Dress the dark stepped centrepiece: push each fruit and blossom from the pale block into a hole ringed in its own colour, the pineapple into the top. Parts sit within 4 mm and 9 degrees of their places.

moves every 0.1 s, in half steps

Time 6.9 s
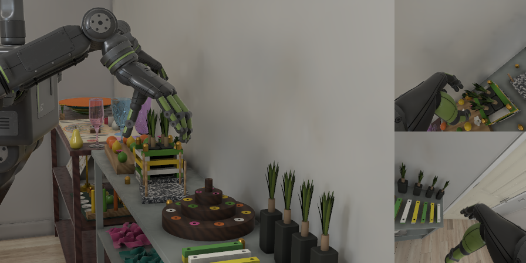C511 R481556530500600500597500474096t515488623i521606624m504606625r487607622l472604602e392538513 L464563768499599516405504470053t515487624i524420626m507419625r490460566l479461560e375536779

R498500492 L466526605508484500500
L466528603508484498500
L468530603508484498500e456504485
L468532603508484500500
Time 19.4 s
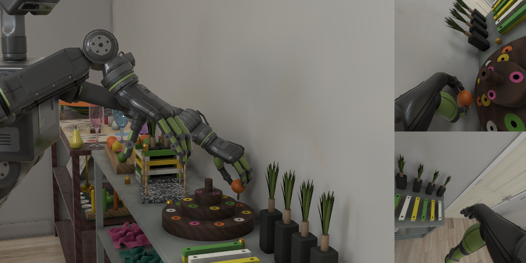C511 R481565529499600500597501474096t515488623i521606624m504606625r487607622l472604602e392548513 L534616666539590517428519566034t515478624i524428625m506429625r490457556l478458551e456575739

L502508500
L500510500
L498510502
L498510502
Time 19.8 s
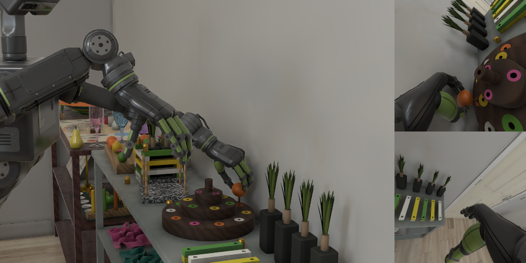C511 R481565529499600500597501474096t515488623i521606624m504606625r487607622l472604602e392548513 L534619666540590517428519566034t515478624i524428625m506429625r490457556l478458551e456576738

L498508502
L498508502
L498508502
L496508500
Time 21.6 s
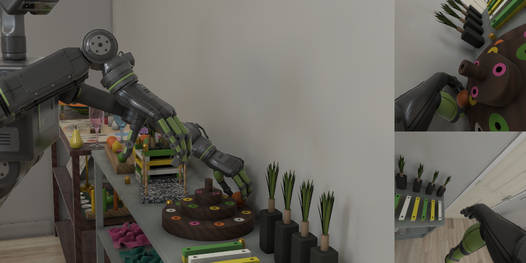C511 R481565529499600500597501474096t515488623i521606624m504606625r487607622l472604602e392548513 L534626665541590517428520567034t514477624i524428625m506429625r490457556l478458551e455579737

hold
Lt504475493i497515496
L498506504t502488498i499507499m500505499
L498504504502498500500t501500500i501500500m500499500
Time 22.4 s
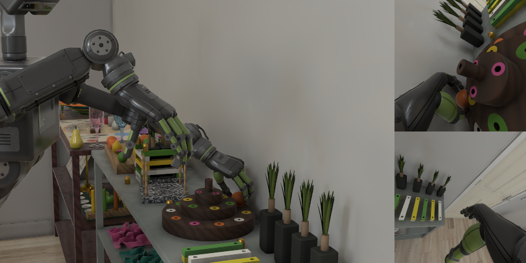C511 R481566529499600500597501474096t515488623i521606624m504606625r487607622l472604602e392548513 L534626666540590518427519566047t514484624i524421625m506422625r490458557l478459552e455579737

L498488502t501504500i500497500m500497500r501503505l501502505
L498476502i500501500r500501506l500501503
L498462502t500499500
L498452504r500499503l500500502
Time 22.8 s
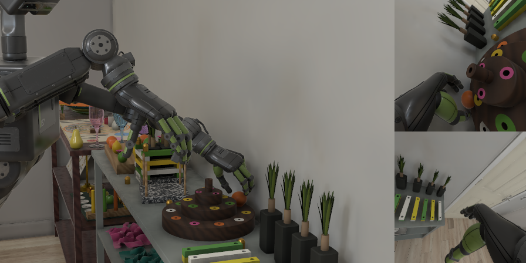C511 R481565529499600500597501474096t515488623i521606624m504606625r487607622l472604602e392548513 L534621666540590518427519566051t515486624i523421625m506421625r490460563l478460556e455578737

L490442516500498502500r500500502
L479432532500496502500r500500502
L467428551500494502500l500500502e483460550
L455428569500492502500r500500501e473454562
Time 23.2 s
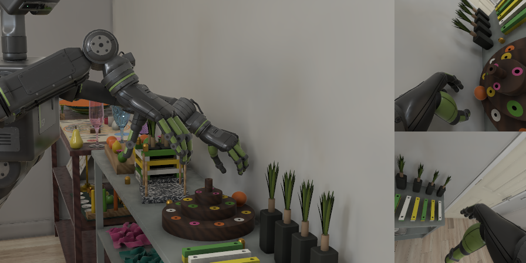C511 R481565529499600500597501474096t515488623i521606624m504606625r487607622l472604602e392548513 L529607674539590519425519564050t515486624i523421625m506421625r490460566l478461558e454571744

L447436581500490504500
L445440585500488504500l501500501
L444444587502488504500
L444450587502490504500
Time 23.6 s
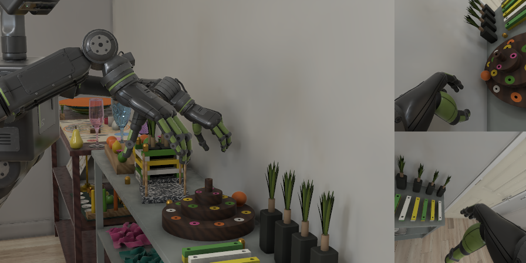C511 R481565529499600500597501474096t515488623i521606624m504606625r487607622l472604602e392548513 L517595691535591523420517557050t515486624i523421625m506421625r490460566l479461559e444563759

L444452589500490504500
L442454591500490504500
L442456591502490506500
L444456593502490504500
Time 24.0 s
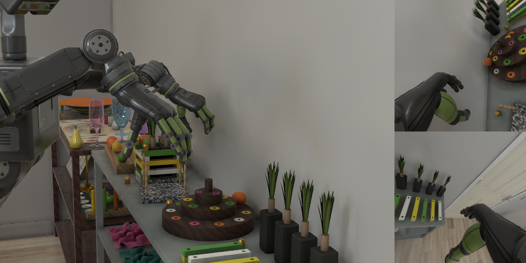C511 R481565529499600500597501474096t515488623i521606624m504606625r487607622l472604602e392548513 L504585710531592525416514552050t515486624i523421625m506421625r490460566l479461559e427556771

L446458593500490504500
L444460595500488504500
L446460595500488504500
L446462595502490504500
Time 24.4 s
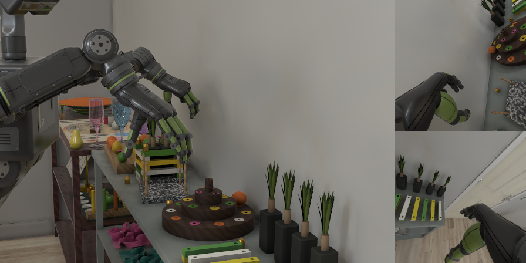C511 R481565529499600500597501474096t515488623i521606624m504606625r487607622l472604602e392548513 L492577731527592528411512545050t515486624i523421625m506421625r490460566l479461560e407550779

L448464595502490504500
L450466597500490504500
L452470599500490504500
L454474603502488504500e422494497
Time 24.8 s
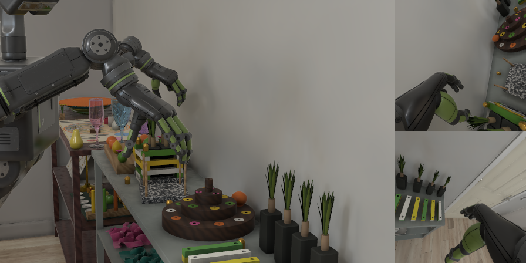C511 R481565529499600500597501474096t515488623i521606624m504606625r487607622l472604602e392548513 L483571749523593529408510539050t515486624i523421625m506421625r490460566l479461560e386545781

L458480605502488504500
L462486605500490504500
L464496607502490504500
L466504607502488504500
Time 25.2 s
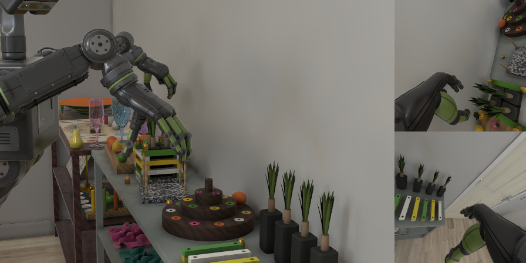C511 R481565529499600500597501474096t515488623i521606624m504606625r487607622l472604602e392548513 L473568774517593532405507531050t515486624i523421625m506421625r490460566l479461560e372544779

L466514607502488504500
L466522605502488504500e470502491
L466530605502488504500e478508494
L464536601500490504500
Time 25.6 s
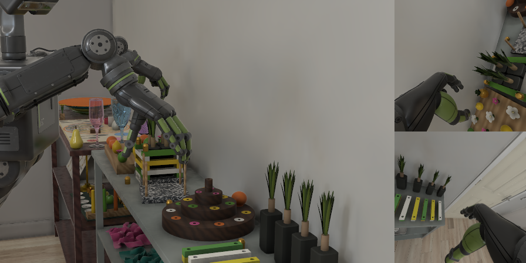C511 R481565529499600500597501474096t515488623i521606624m504606625r487607622l472604602e392548513 L465574797512594534403504522050t515486624i523421625m506421625r490460566l479461560e365545777

L462540597500490504500
L460542597502488504500
L458544595502488502500
L456548593502488502500
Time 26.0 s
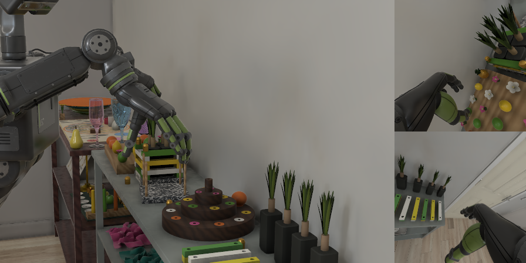C511 R481565529499600500597501474096t515488623i521606624m504606625r487607622l472604602e392548513 L456584818507594534401502514050t515486624i523421625m506421625r490460566l479461560e363545776

L456550589502488504500
L458552587502488504500
L459556585502490504500
L459560581502490504500
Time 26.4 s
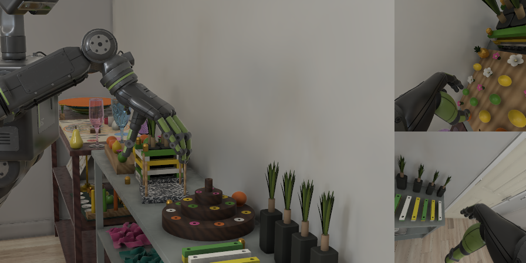C511 R481565529499600500597501474096t515488623i521606624m504606625r487607622l472604602e392548513 L446596837501594535400499506050t515486624i523421625m506421625r490460566l479461560e364547776

L463564573502490504500
L469564561502490504500
L479558542504492502500
L488552524
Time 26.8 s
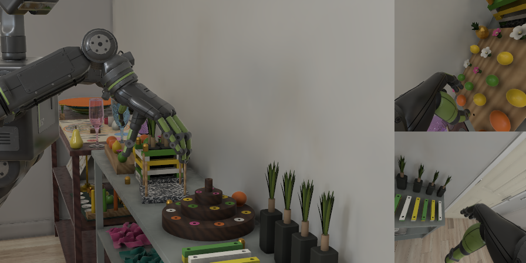C511 R481565529499600500597501474096t515488623i521606624m504606625r487607622l472604602e392548513 L440610849497593536400497500050t515486624i523421625m506421625r490460566l479461560e370551778

L494538508
L498526500
L500516498
L500510498
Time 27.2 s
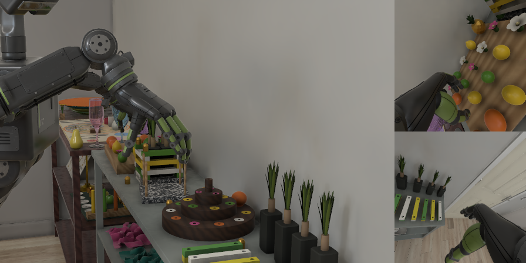C511 R481565529499600500597501474096t515488623i521606624m504606625r487607622l472604602e392548513 L439616849497593536400497500050t515486624i523421625m506421625r490460566l479461560e371553778

hold
hold
L502498498
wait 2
L502508496t501494500i500503500m500503500r500500499l500500499
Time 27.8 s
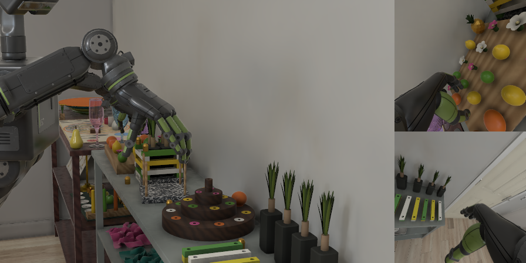C511 R481565529499600500597501474096t515488623i521606624m504606625r487607622l472604602e392548513 L440616849497593536400497500050t515486624i523421625m506421625r490460566l479461559e371553778

L502518496t500497500i500502500m500502500r500501500l500501500
L502530496t501492499i500504499m500504499r500500499l500500499
L502534498t500501500i500501500m501500500r500500501l500500501
L500530498
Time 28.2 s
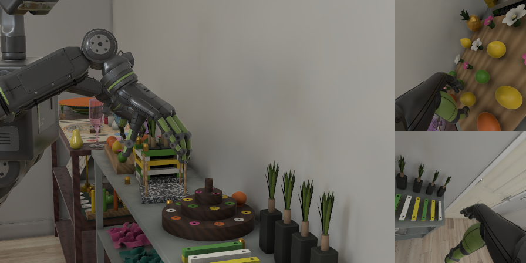C511 R481565529499600500597501474096t515488623i521606624m504606625r487607622l472604602e392548513 L440623849497593536400497500042t515481624i523424625m506424625r490460566l479461559e373554779

L500520500m500499501
L500510498i500499500
L500504498
hold
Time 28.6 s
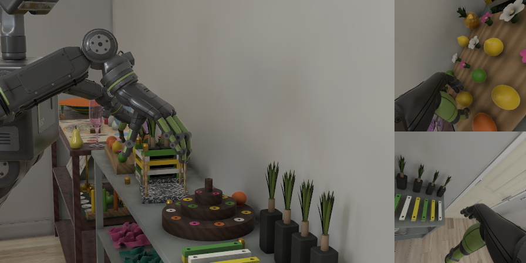C511 R481565529499600500597501474096t515488623i521606624m504606625r487607622l472604602e392548513 L440626849497593536400497500046t515483624i523423625m506423625r490460566l478461560e374555779

hold
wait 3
L502498496
hold
L500498496
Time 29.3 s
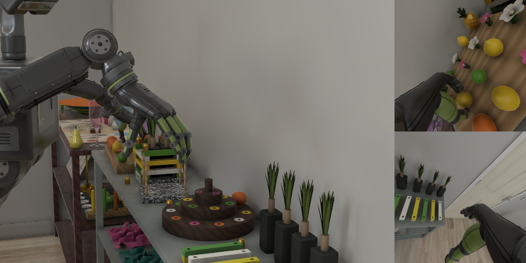C511 R481565529499600500597501474096t515488623i521606624m504606625r487607622l472604602e392548513 L440626849497593536400497500046t515483624i523423625m506423625r490460566l478461560e374555779

hold
L500498498
Lt500495500i500505500m500505500
Lt500488500i500512500m500512500
Li500512500
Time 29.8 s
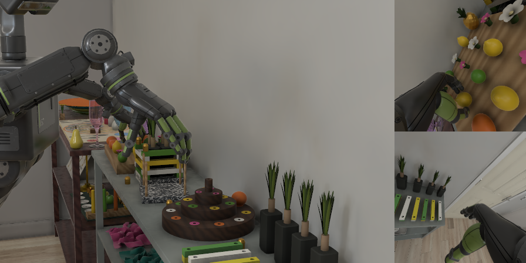C511 R481565529499600500597501474096t515488623i521606624m504606625r487607622l472604602e392548513 L440626848497593536400497500036t515479624i524428625m506428626r490460566l478461560e373555779

L500498498500502500500t501491498i500504499m500504498r500500499l500500499
Lt502477493i499509497m500508496r500500497l501500497
L500498500t504463485i498515494m499515493
Lt504463484i497519494m499517493r500500497l501499497
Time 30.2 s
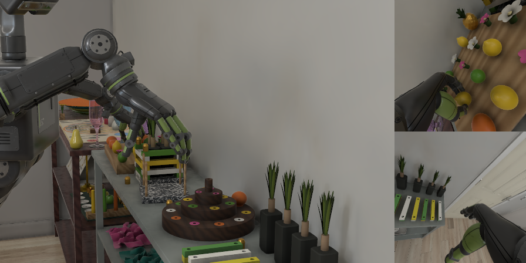C511 R481565529499600500597501474096t515488623i521606624m504606625r487607622l472604602e392548513 L440626848497593536400497501028t515474624i524431625m506431625r490460564l479461558e373556779

Lt505462484i497521494m499520492r500500497l501500497
Lr500500497l500500498
L502490498t504463484r500500497l500500498
L502480498t504466486i498518494m501517493r500500497l500500498
